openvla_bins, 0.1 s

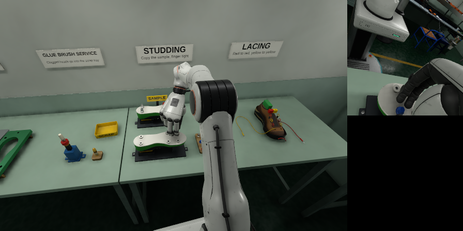R 16 75 843, 0 74 67, -39 62 -68, 22, tips 21 45 176, 33 88 178, 9 88 178, -14 58 87, -30 55 79. Base. Camera 761, 0 -75 -67

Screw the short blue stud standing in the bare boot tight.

128 128 128 128 111 113 40 128 128 128 128 128 128 128 128 128 128 128 128 128 128 128 128 128 128
